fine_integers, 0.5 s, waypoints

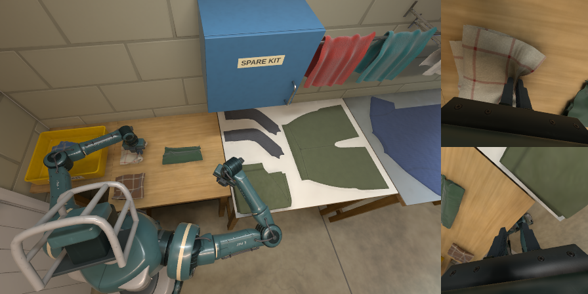R 365 -307 159, 2 17 -99, -37 -91 -17, 33. L 525 211 16, 0 0 -100, 21 -98 0, 8. Base. Camera 42 -324 1080, 49 5 -87, 14 -99 2
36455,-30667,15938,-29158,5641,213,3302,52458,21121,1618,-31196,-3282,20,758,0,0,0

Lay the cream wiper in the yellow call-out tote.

36479,-30657,15945,-29160,5641,208,3302,52225,21996,5531,-31184,-3317,46,455,15,-28,3
